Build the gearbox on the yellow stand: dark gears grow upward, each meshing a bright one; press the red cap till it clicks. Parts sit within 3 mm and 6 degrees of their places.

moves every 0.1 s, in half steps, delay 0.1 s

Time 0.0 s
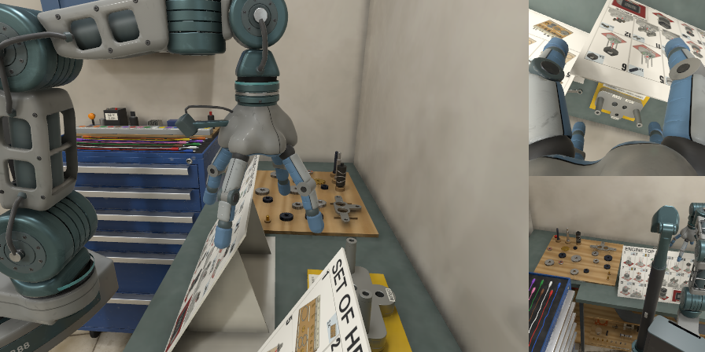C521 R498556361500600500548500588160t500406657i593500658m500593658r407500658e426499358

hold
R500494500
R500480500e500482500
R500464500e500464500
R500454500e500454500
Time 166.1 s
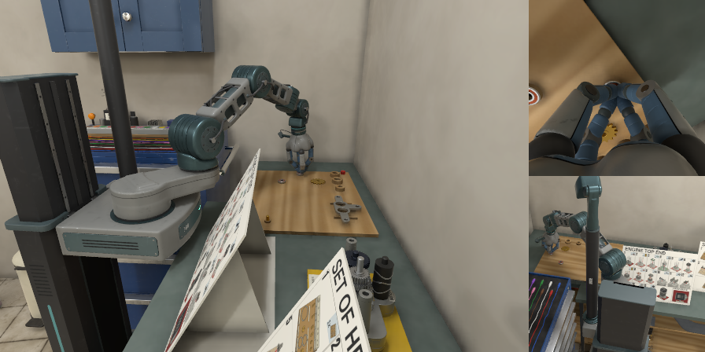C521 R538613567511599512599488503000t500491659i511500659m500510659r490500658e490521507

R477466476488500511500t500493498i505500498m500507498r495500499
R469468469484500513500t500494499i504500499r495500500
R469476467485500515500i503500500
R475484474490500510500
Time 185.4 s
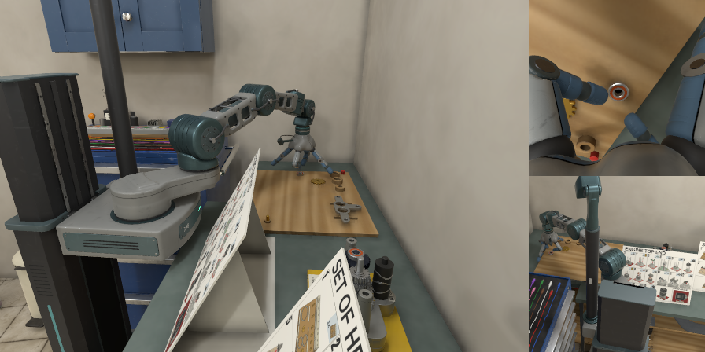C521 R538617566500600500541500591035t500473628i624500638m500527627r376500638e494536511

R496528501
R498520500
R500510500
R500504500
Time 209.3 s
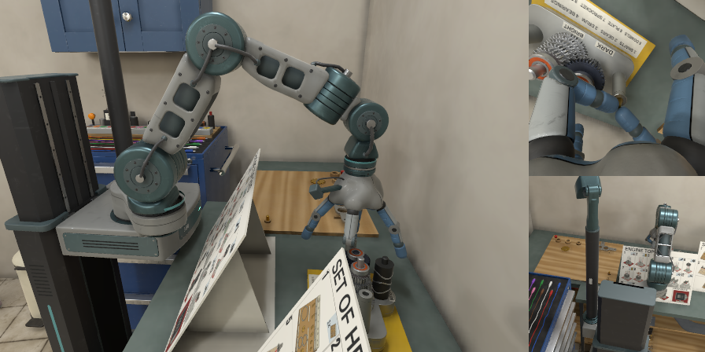C521 R546594396501600500537500593002t500490627i598500656m500510625r403500656e481497399

R500504502t500503497m500495497
R500500502t500500499m500500499
R499492504t500498500m500502500
R499486504t500496500m500504500
Rm500503500
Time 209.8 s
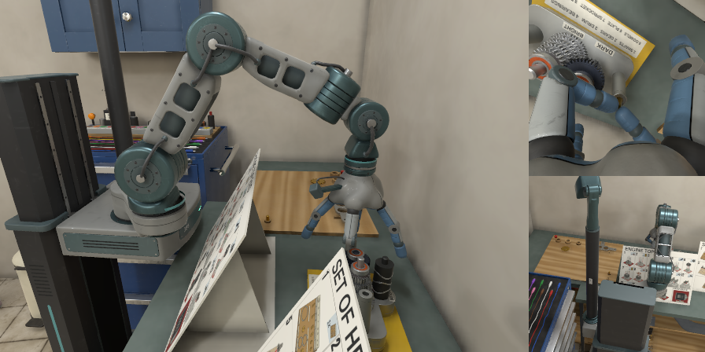C521 R546593396500600500537500593003t500489627i598500656m500511625r403500656e480497399

R500496502t500497500i512500493m500503501r488500494
Ri515500491r485500492
Rt500499500i515500491m500502502r485500491
Rt500505500i519500486m500497502r481500486
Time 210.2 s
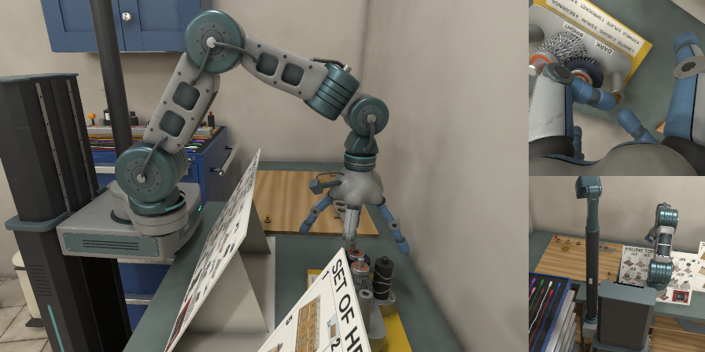C521 R546592397500600500536500593010t500485627i608500650m500514626r392500650e480497399

R500502500t500505500
R500504500t500505500i510500492m500496501
R500504500t500505500m500495500
R500504500t500505500m500495500
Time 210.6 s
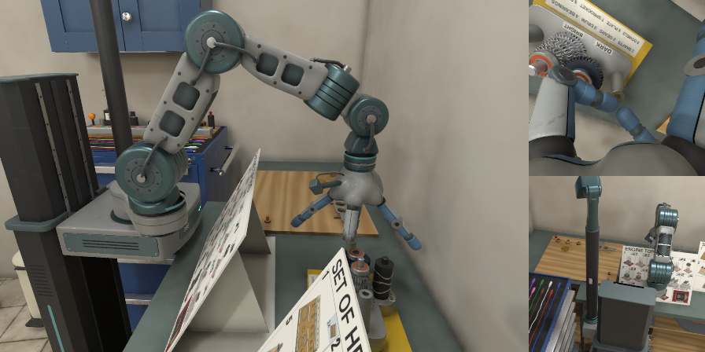C521 R546592397500600500536500593002t500490627i624500638m500511628r377500639e480497399

R500506500m500495500
R500510500t500502498i498500501m500496497r501500501
R500518500t500502498i493500506m500495496r506500505
R500526500t500505496m500492492r507500506
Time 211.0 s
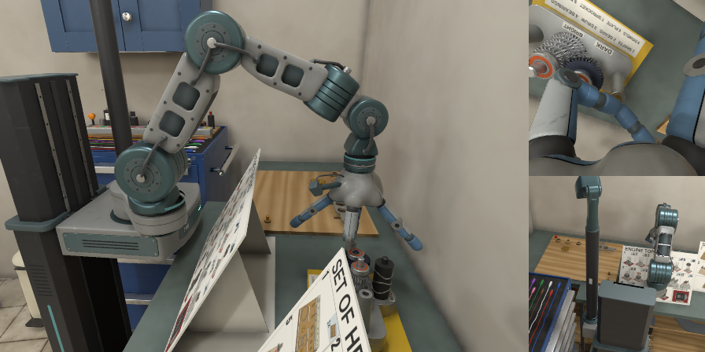C521 R546593397501600500537500593000t500494626i623500639m500509628r376500638e481497399

R500530500t500507496i493500505m500488489r507500506
R498532498t500506497i493500505m500487489r507500505
R497532496t500504499i493500505m500489492r507500505
R495532497t500503500i493500505m500490493r507500505
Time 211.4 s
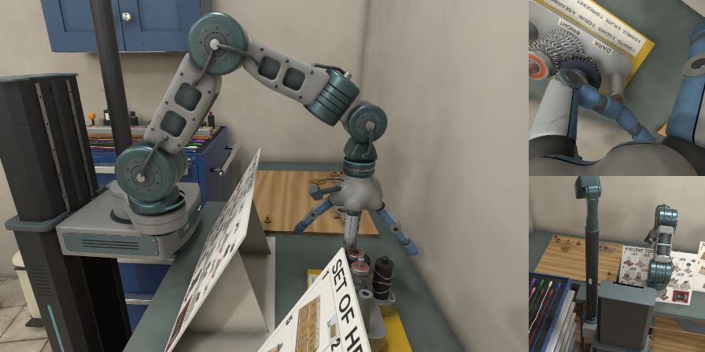C521 R546595397502600500536500593000t500496622i615500645m500509625r385500646e482498399

R495532497i494500504r507500505
Ri493500504r507500505
Ri494500504r505500503
Ri495500503r502500501
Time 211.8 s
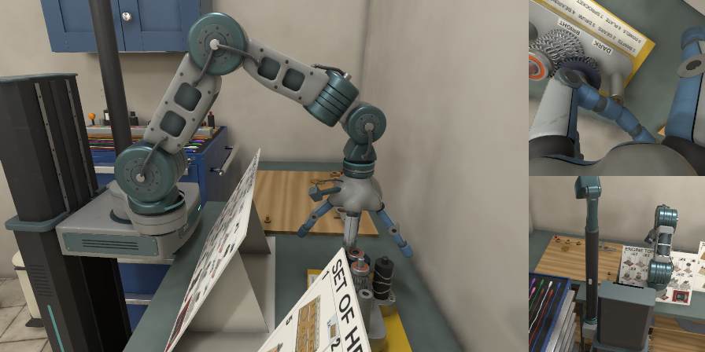C521 R546596397502600500536500593000t500496620i607500650m500509624r393500651e482498399

R495528497t500503502m500490495r499500499
R495518495t500499504i504500498m500494498r494500496
R495504497t500492506i512500492m500502502r487500491
R496476499t500487506i514500490m500508503r486500490
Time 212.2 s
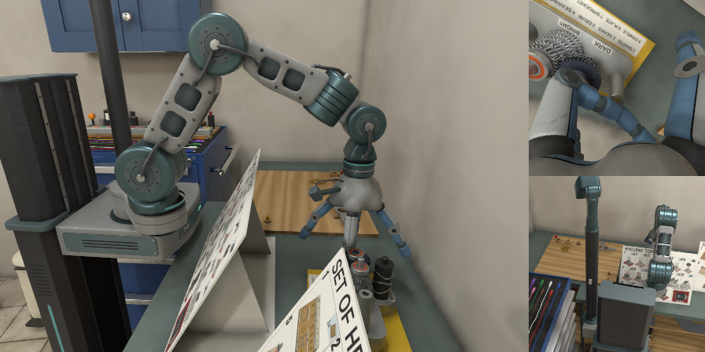C521 R546595397501600500536500593000t500495621i606500651m500509624r391500650e481498399

R495450505t500488506i514500490r488500490
R494440530502504500500i509500493m500507502r492500493
R491448557500508500500i506500495
R483456581500512500500i504500497
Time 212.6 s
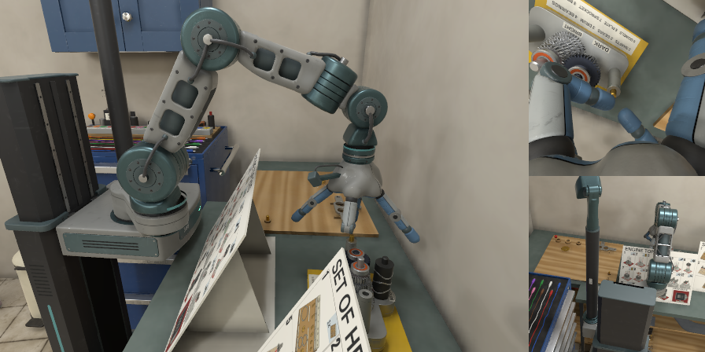C521 R545586401501600500539500592015t500483627i621500641m500517627r378500640e477494402

R476458594500518500500
R467460600500522502500
R462460599500524502500
R456460596500524502500
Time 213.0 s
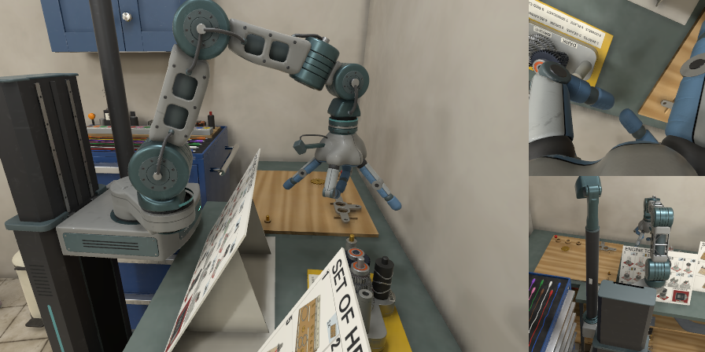C521 R539577421501600500551500586016t500483627i624500638m500518628r376500638e470490409

R449460594502526500500
R444460590502528500500
R437460586500528502500
R433460583500526502500
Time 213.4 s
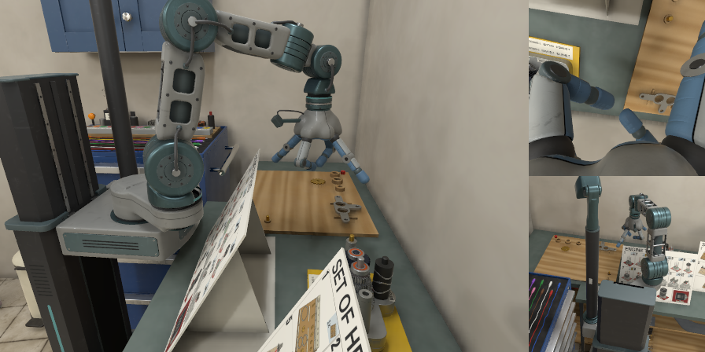C521 R528568441501600500567499574016t500483627i624500638m500518628r376500638e462487412

R428462579500524502500
R423472574502522502500
R420488569502520502500
R428516557500514502500
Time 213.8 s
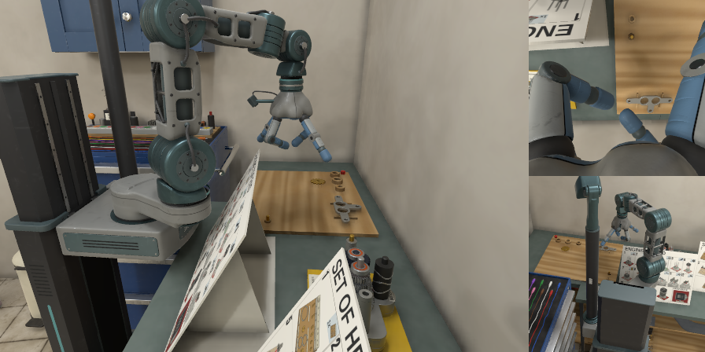C521 R513561458501600500579499561016t500483627i624500638m500518628r376500638e456487412

R441544542500510502500
R466576525
R486598511
R496610503
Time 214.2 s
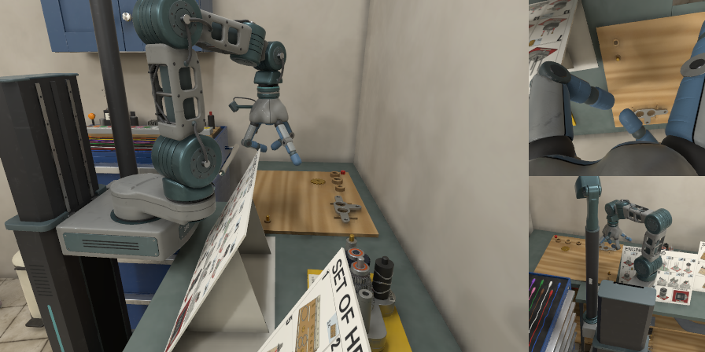C521 R502573466501600499583500555016t500483627i624500638m500518628r376500638e458487414

R500614500
R500614498
R500612498e544516546
R502598498
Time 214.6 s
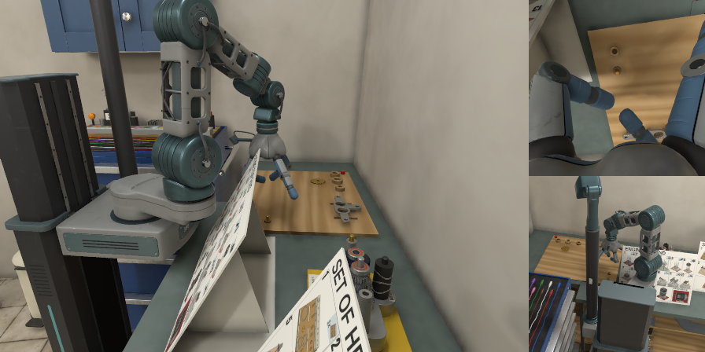C521 R502597466500600499583500556016t500483627i624500638m500518628r376500638e466488424

R501582496502500500500
R502558500
R502536500
R500514498
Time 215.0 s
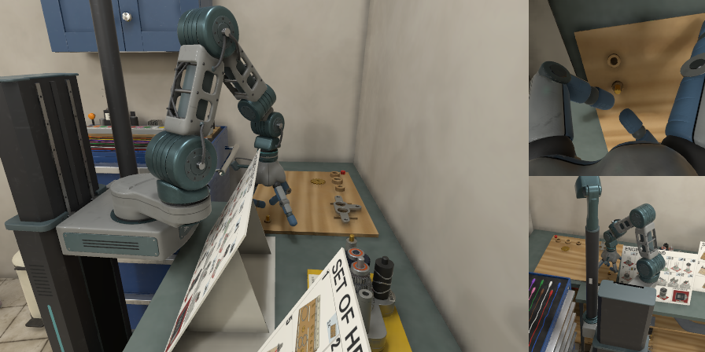C521 R502612466500600500583500556016t500483627i624500638m500518628r376500638e473492431

hold
R500500500
hold
R500502500
R500510500
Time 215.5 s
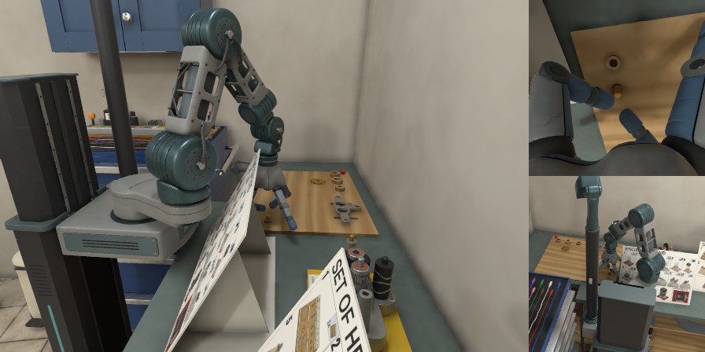C521 R502613466500600500583500556016t500483627i624500638m500518628r376500638e473492431

R500518500
R500522500
R500522500
R500518500
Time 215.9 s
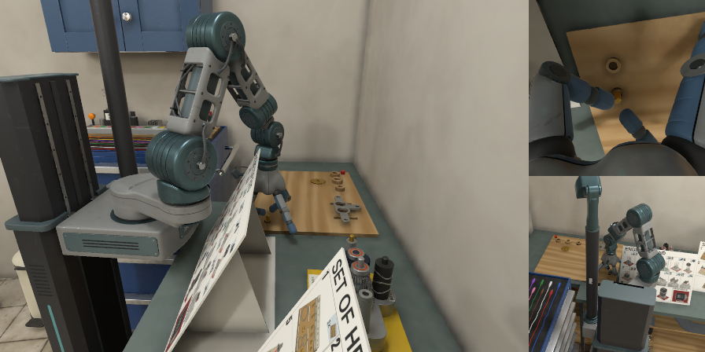C521 R502618466500600500583500556016t500483627i624500638m500518628r376500638e475494434

R500512500
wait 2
R500500500
hold
Rt500505500m500495500
hold
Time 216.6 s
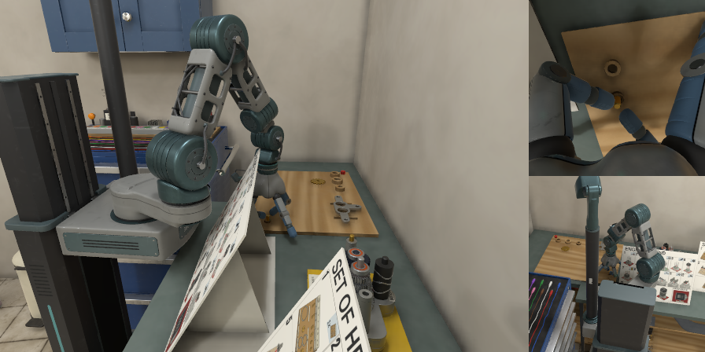C521 R502619466500600500583500556016t500483627i624500638m500518628r376500638e476494435

R500502500t500505500m500495500
Rt500505500m500495500
Rt500505500m500495500
Rt500505500m500495500
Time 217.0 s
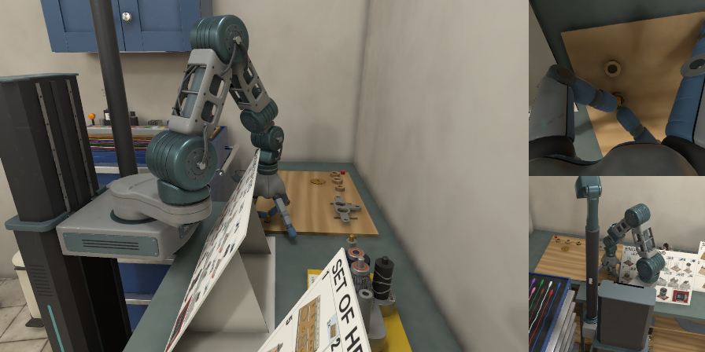C521 R502620466500600500583500556003t500490628i624500638m500512628r376500638e476494435

Rt500501499m500498498
Rt500501497i498500502m500496496r502500502
Rt500502496i496500504m500496494r504500503
Rt500504497i495500504m500495496r505500504
